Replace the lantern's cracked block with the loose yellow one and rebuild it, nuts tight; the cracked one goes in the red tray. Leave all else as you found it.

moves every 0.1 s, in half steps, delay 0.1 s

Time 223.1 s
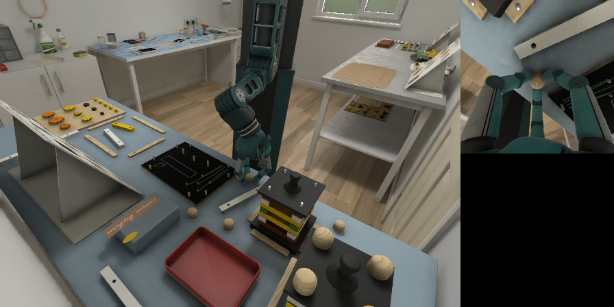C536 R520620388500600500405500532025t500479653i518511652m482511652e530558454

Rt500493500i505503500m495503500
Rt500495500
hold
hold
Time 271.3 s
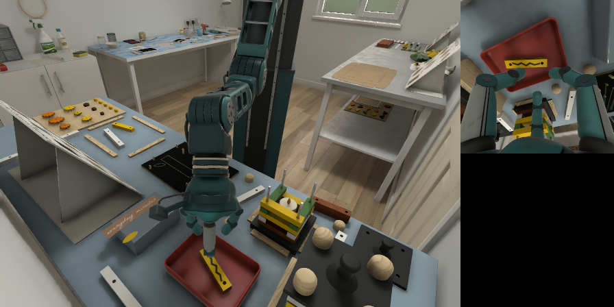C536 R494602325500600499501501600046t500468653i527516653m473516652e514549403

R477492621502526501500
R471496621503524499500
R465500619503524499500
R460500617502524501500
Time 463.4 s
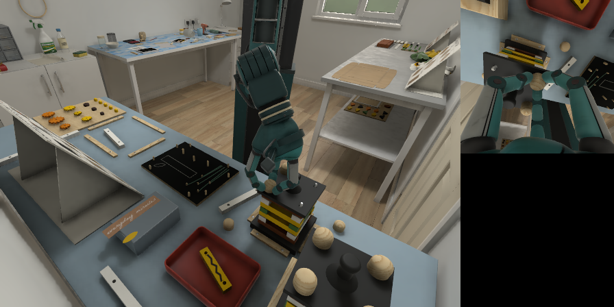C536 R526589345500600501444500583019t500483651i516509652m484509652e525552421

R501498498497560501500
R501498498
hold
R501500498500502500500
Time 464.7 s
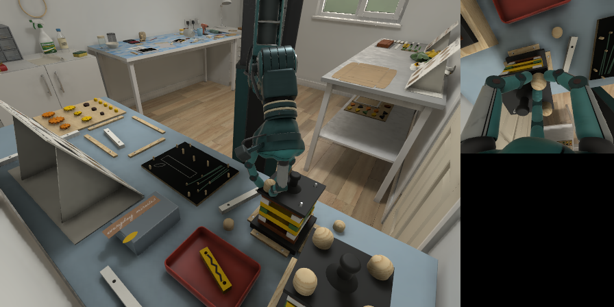C536 R526588345500600500486500599025t500481652i519511653m481511653e527553425

Ri505503500m496502500
Rt500496500i503502500
Ri501500500
Rt500499501
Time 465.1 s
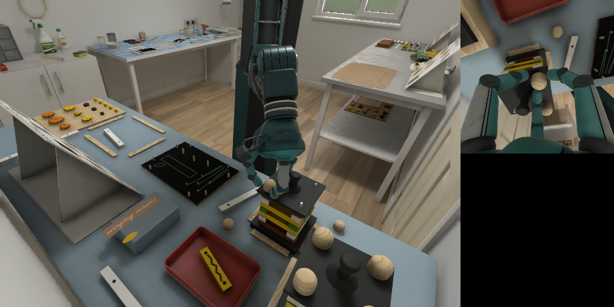C536 R526588345500600500486500599038t500474652i524514652m476514652e527553425

R500496500
R500476500
R494454500
R471444498
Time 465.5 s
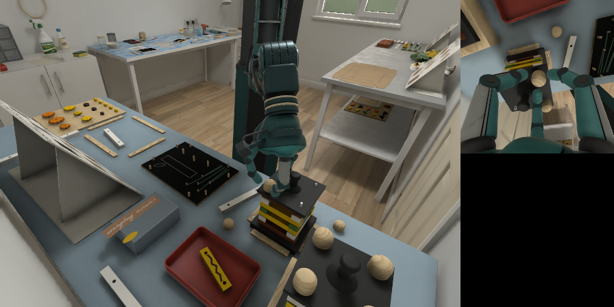C536 R526585345500600499486500599038t500473653i524514652m476514652e527553424

R445452499502498501500
R422492499
R411536498500498500500
R430576498500498500500
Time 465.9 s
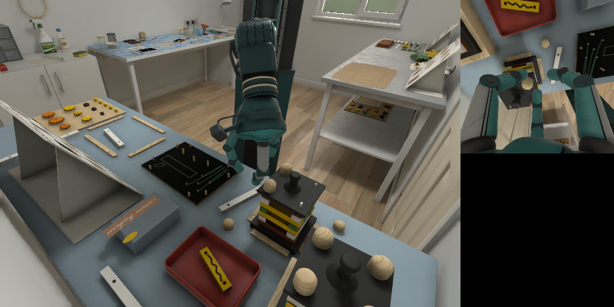C536 R513580345500600500485500599038t500473653i524514652m476514652e523551420

R458600499500498500500
R478612501500498500500
R491608501499498502500
R498588499497498501500
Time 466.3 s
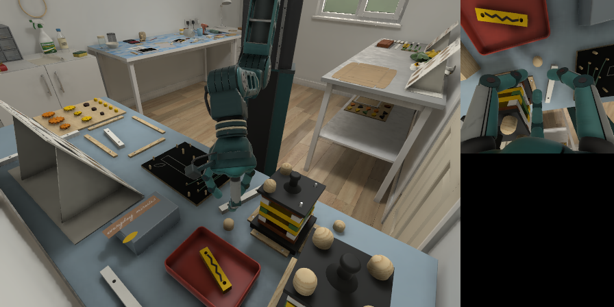C536 R504601345500600501483499599038t500473653i524514652m476514652e520552423

R500564500
R499534502
R502512501
hold
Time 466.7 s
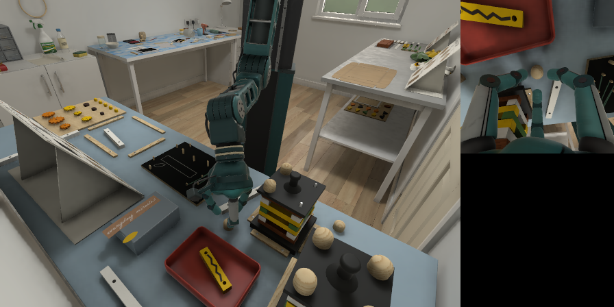C536 R503612344500600500483500598038t500473653i524514652m476514652e520552425

R502500501
hold
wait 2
R502498501
hold
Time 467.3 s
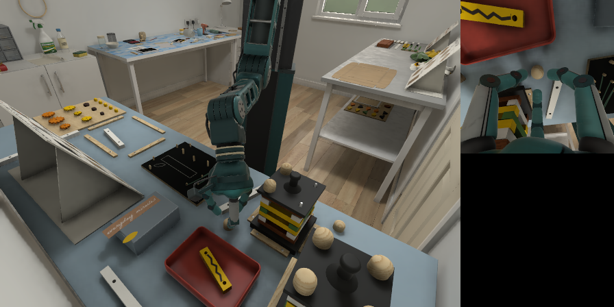C536 R504612344500600500483500598038t500473653i524514652m476514652e520553425

hold
hold
R500518500
R500536500
R500540500
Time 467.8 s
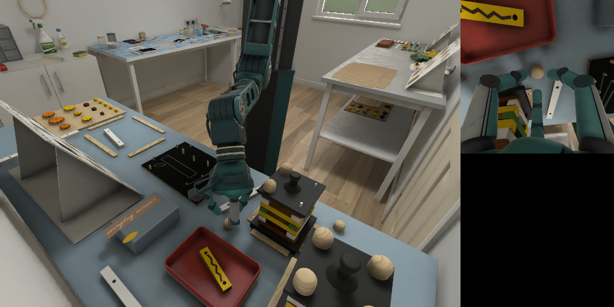C536 R504614345500600500483500598038t500473653i524514652m476514652e520553425

R500536500
R500522500
hold
hold
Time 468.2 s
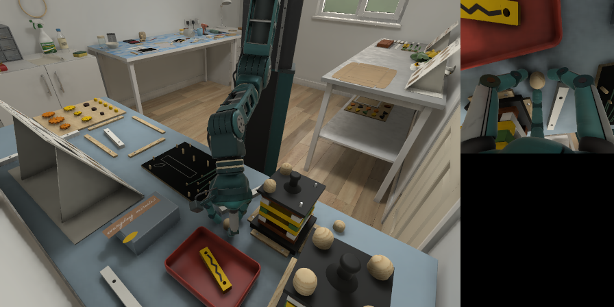C536 R504621345500600500483500598038t500473653i524514652m476514652e520552424

Rt500503500i498499500m502499500
Rt500509500i493496500m507496500
Rt500511500i490494500m510494500
Rt500504498i496498498m505497498
Rt500502500i499499500m501499500
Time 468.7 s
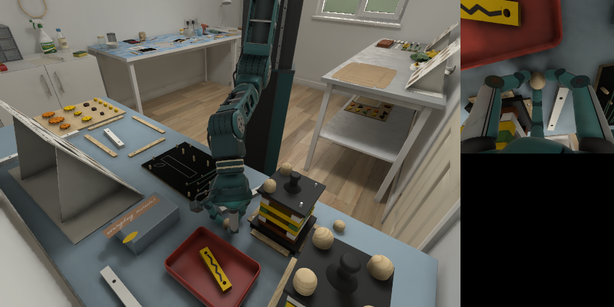C536 R504621345500600500483500598026t500480653i519511653m481511653e520552424

Rt500504498i496498498m505497498
Rt500508497i491495496m509495496
Rt500511495i487492493m514492493
R500496500t500510496i487493494
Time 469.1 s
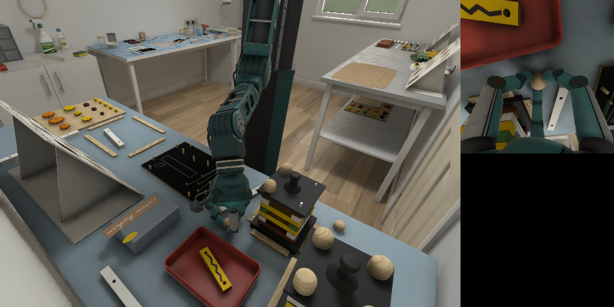C536 R504621345500600500483500598023t500482652i518510652m483510653e520552424

R500474500
R500446500500498500500m512493494
R501420498500490500500
R503404499502480501500
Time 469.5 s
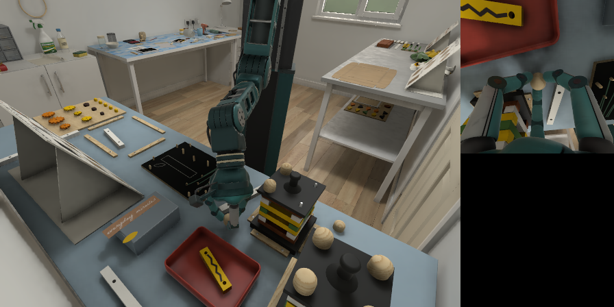C536 R504615344500600499482501598021t500483652i517510652m483510652e520553425

R510388497502474501500
R519380494500472500500
R537382486501472498500
R558396481503472499500
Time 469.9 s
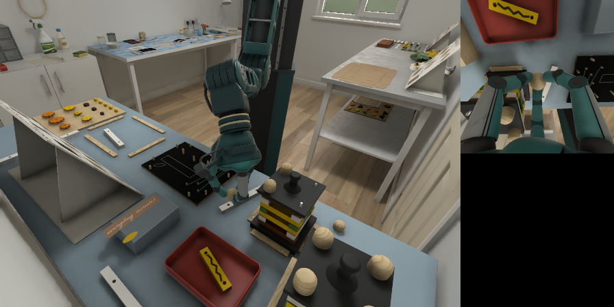C536 R506595344500600499468501595021t500483652i517510652m483510652e519551422

R584422473502472501500
R603450467502470501500
R613480464503470499500
R608506467501474498500
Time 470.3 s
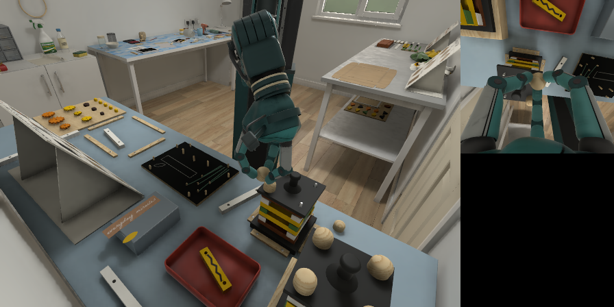C536 R523574339499600500446500584021t500483652i517510652m483510652e523547412

R577530477499480497500
R541542487499486497500
R514530497
R502510501500498500500
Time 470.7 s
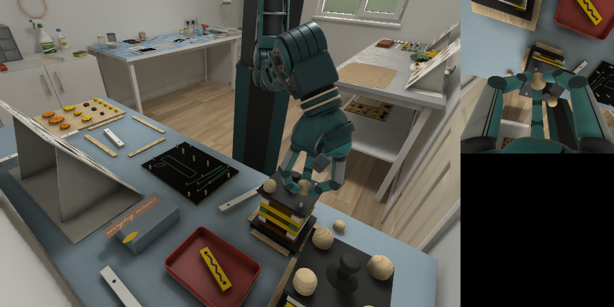C536 R540579334500600500434500575021t500483652i517510652m483510652e529545408

hold
hold
R501512498
R498522499
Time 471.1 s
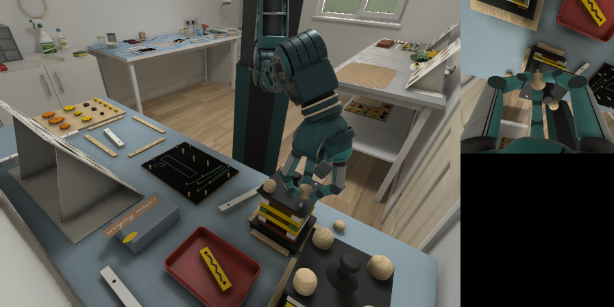C536 R541581334500600500433500574021t500483652i517510652m483510652e529545409

R498524499
R498522499
R500520500
R502516501498504499500
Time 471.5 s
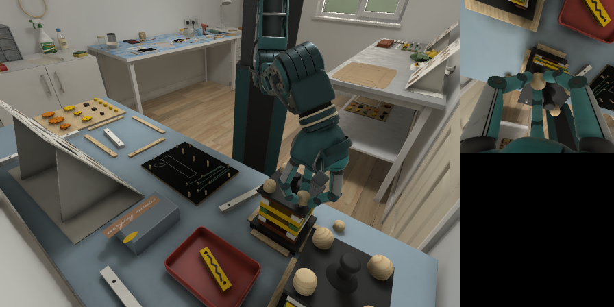C536 R540585333500600500433500574021t500483652i517510652m483510652e529546410

R502508501498526499500
R500504500500550500500
R500502500500560500500
R500502500500558500500
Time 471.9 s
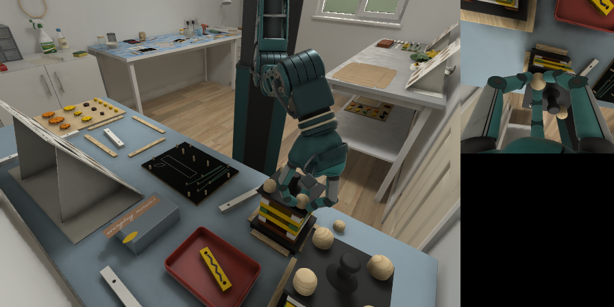C536 R541587333500600500443500582021t500483652i517510652m483510652e530547412

R500502500500536500500
hold
R500502500499502502500
hold
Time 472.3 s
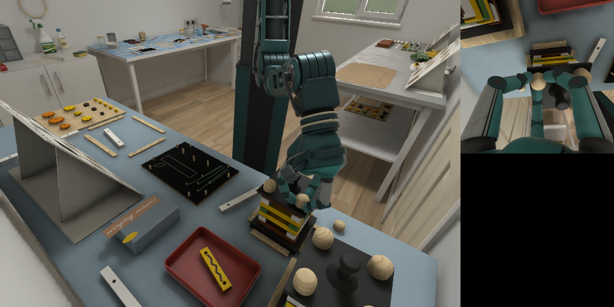C536 R541587333500600500473500596021t500483652i517510652m483510652e532548414

R500502500500500500500
hold
Rt500507497i491495496m510495496
Rt500502499i497498499m503498499
Rt500499500i501500500m499500500
Rt500499500i501501500m499501500
Rt500498500i502501500m498501500
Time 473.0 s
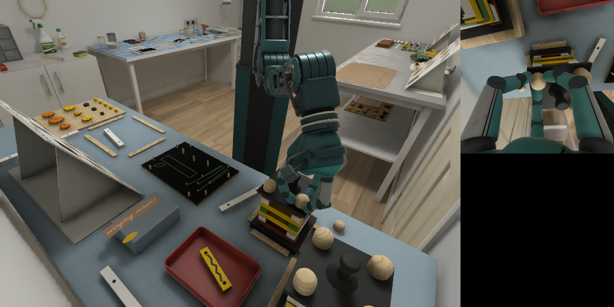C536 R541587333500600499474501596023t500482652i518510652m483510652e532548414

Rt500498500i502501500m498501500
Rt500493500i504503500m496502500
Rt500494500
Ri502501500
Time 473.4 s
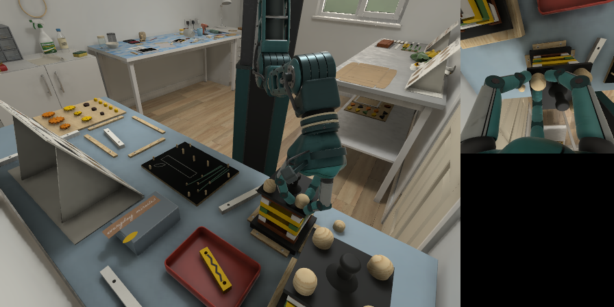C536 R541588333500600500474500596029t500478652i521512652m480511652e532548414

hold
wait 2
R500496500
R500484500500498500500
R500474500502492501500
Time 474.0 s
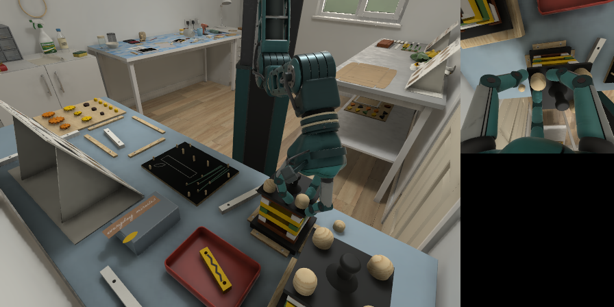C536 R541588333500600500474500596035t500474652i523513652m478513652e532548414

R500480500504464499500
R501490498506434500500
R499494497507420498500
R499492497508416496500
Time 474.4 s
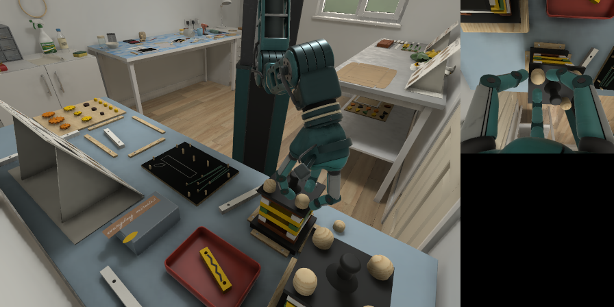C536 R541584333500600502456499590035t500474652i523513652m478513652e530546410

R499494497506416496500
R499498497506416496500
R501502498508416495500
R501504498509418493500
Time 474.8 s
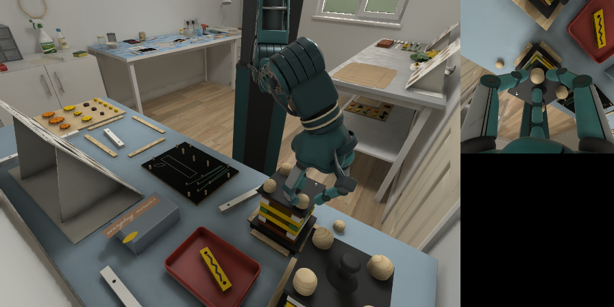C536 R540583333499600507408496539035t500474652i523513652m478513652e527540401

R499502497507422492500
R499498497505430491500
R501498498504456495500
hold
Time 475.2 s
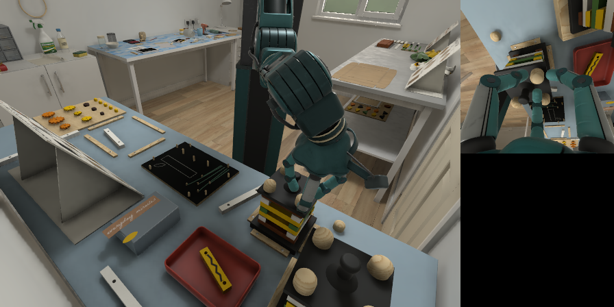C536 R540583333499599511401500488035t500474652i523513652m478513652e526529389

hold
hold
Rt500510500i491495500m508495500
R500500500
